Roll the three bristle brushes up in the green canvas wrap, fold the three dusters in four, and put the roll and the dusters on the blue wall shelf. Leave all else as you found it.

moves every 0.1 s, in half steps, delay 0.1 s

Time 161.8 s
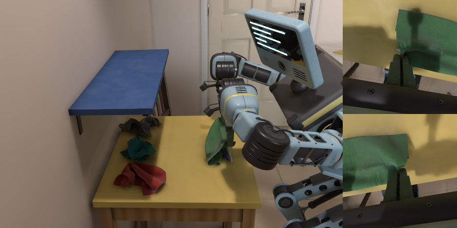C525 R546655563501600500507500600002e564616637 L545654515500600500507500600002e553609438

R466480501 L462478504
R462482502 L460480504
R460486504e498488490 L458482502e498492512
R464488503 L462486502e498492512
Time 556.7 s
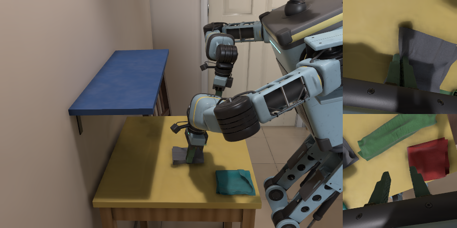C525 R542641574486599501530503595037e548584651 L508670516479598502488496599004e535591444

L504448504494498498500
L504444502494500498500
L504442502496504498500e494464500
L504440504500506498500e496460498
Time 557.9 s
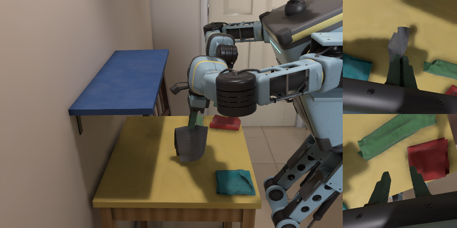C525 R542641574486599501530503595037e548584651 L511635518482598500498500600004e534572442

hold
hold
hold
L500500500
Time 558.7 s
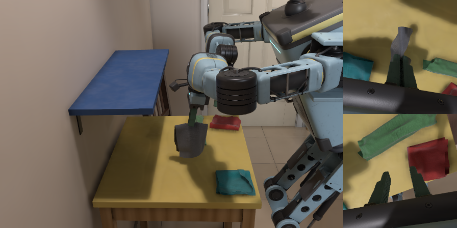C525 R542641574486599501530503595037e548584651 L511634518483598500498500600004e534572442

hold
hold
hold
hold
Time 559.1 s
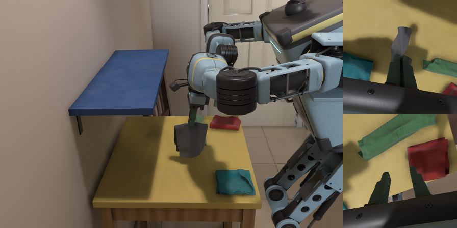C525 R542641574486599501530503595037e548584651 L511634518483598500498500600004e534572442

hold
hold
hold
hold
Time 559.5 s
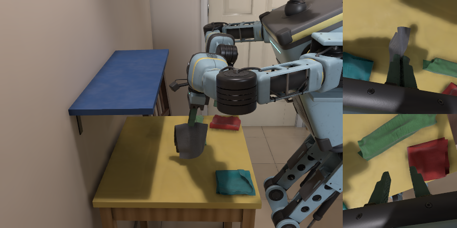C525 R542641574486599501530503595037e548584651 L511634518483598500498500600004e534572442

hold
hold
hold
hold
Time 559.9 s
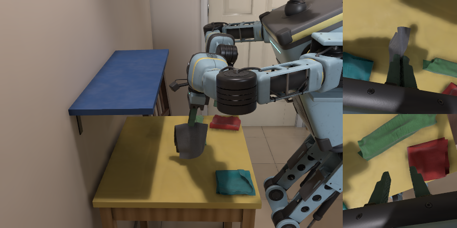C525 R542641574486599501530503595037e548584651 L511634518483598500498500600004e534572442

hold
hold
hold
hold
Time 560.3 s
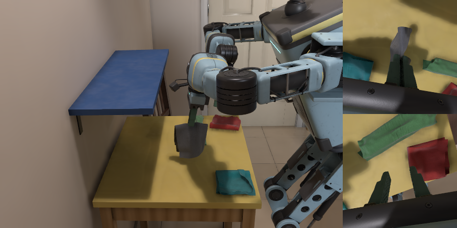C525 R542641574486599501530503595037e548584651 L511634518483598500498500600004e534572442

hold
hold
hold
hold
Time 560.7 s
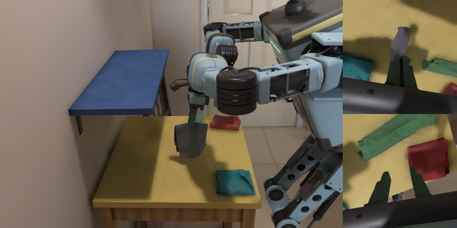C525 R542641574486599501530503595037e548584651 L511634518483598500498500600004e534572442

hold
hold
hold
hold
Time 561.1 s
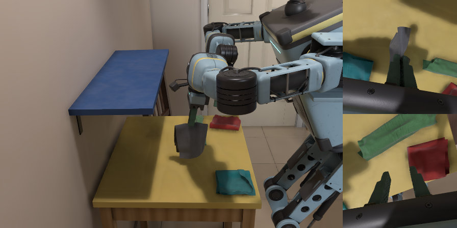C525 R542641574486599501530503595037e548584651 L511634518483598500498500600004e534572442

hold
hold
hold
hold
hold
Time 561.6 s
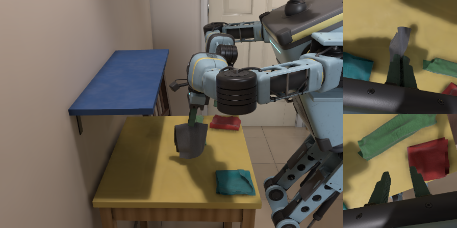C525 R542641574486599501530503595037e548584651 L511634518483598500498500600004e534572442

hold
hold
L500490500500506500500
L502480500500514500500
L502468500500520500500e506476490
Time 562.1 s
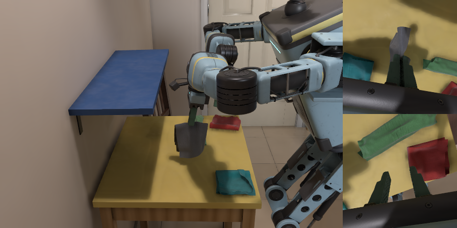C525 R542641574486599501530503595037e548584651 L511632518483598500501500600004e534572442

L504460500500524500500
L504452500500530500500
L504448500500534500500
L502446500500534500500
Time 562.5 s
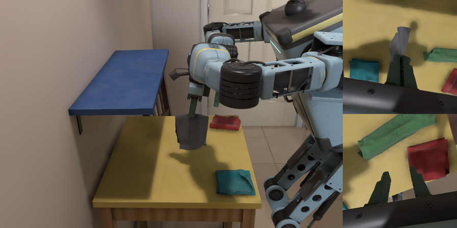C525 R542641574486599501530503595037e548584651 L512622518483598505524500597004e536566439

L502448500500534498500
L500450500500534498500
L502452500500534500500
L502452500500534500500
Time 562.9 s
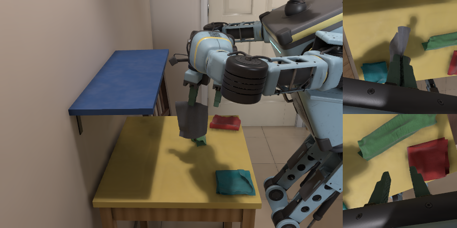C525 R542641574486599501530503595037e548584651 L512612518485599508545499589004e537563438

L500452500500534500500e506478498
L500456500498534500500e506478496
L500456500498534502500
L496456500498534502500
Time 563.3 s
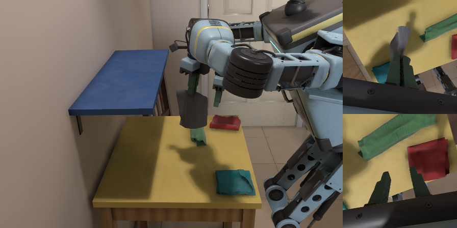C525 R542641574486599501530503595037e548584651 L512602518487598512566500575004e538558437

L494454500498534504500
L492456502500534504500
L488456502500534504500
L486456501498534502500
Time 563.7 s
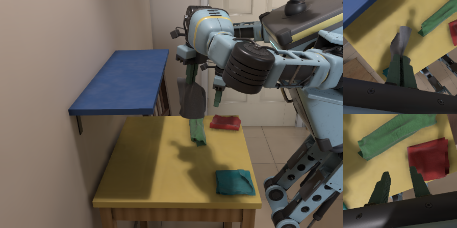C525 R542641574486599501530503595037e548584651 L510592518488598515584502554004e539555437

L484458501498534502500
L482464501498534504500
L482468503498534504500e498486510
L480472501498534504500
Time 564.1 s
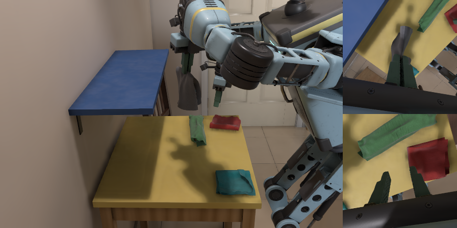C525 R542641574486599501530503595037e548584651 L507583518490598517595505531004e538552440

L478476501498534504500
L470480503498530504500
L462484504498524504500
L452486504498520504500
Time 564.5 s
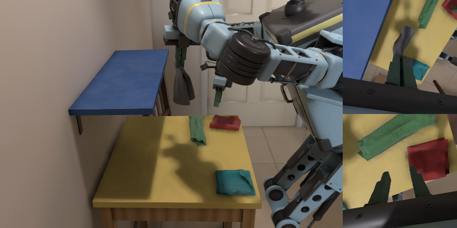C525 R542641574486599501530503595037e548584651 L501579518491598518599507511004e537552442

L444488504498518504500
L438490504498518504500
L436494505498518504500e485494537
L440500504498510504500e489492532
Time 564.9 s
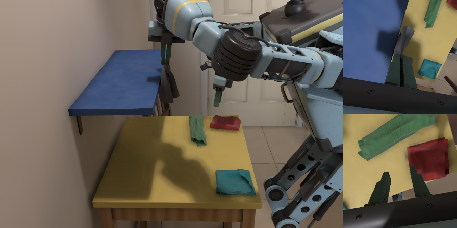C525 R542641574486599501530503595037e548584651 L488577520491598518599510495004e533551450

L442506504500504506500
L444512502500500508500
L444516502500500508500
L444518504500500506500
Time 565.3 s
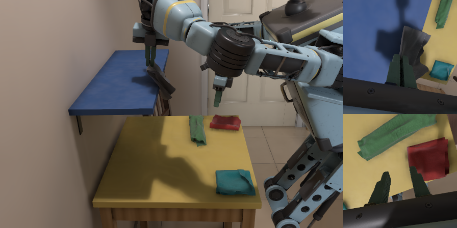C525 R542641574486599501530503595037e548584651 L475579520487597518599514494004e531552456

L444520504500498506500
L446518504500498508500
L446520504
L446522504500500506500
